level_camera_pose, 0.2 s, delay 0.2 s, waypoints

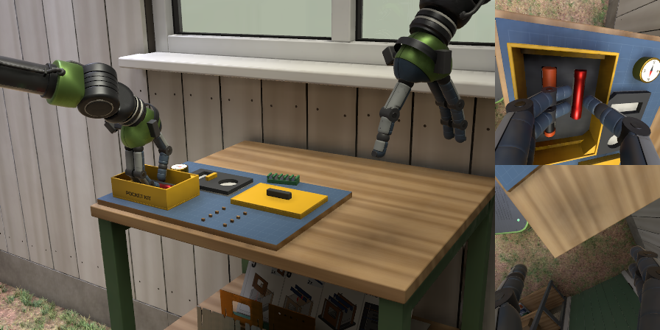R 242 248 865, 0 100 0, 87 0 49, 126, tips 0 -75 146, 12 74 147, -12 74 147. L -198 394 1156, 14 97 20, 55 -25 80, 14, tips 0 16 145, 12 -15 146, -12 -15 146. Base. Camera 1237, -1 31 95, 100 4 0
R561562466500600500587500549126t500500500i500500500m500500500 L451598539514597520555475580014t500500500i500500500m500500500 B500500500

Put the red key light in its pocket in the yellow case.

L451595539514597520555476580014t500501500m500499500
